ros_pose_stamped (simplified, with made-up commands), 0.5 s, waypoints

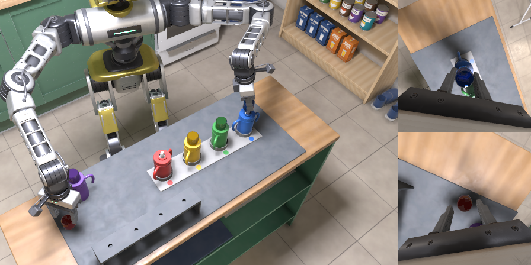R 609 -324 65, 11 -8 -99, -59 -80 0, 54. L 429 360 174, 9 23 -97, 94 -35 0, 38. Base. Camera 1234 -151 1185, -57 23 -79, 33 94 4
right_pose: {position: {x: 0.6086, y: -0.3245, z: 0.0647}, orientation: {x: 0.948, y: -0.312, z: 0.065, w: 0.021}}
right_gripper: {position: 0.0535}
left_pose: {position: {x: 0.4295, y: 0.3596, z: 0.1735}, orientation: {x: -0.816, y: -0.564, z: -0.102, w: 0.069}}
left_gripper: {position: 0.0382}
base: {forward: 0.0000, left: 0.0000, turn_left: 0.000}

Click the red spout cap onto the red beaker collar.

right_pose: {position: {x: 0.6080, y: -0.3237, z: 0.0497}, orientation: {x: 0.948, y: -0.312, z: 0.064, w: 0.021}}
left_pose: {position: {x: 0.4275, y: 0.3574, z: 0.1606}, orientation: {x: -0.810, y: -0.560, z: -0.144, w: 0.098}}
left_gripper: {position: 0.0280}
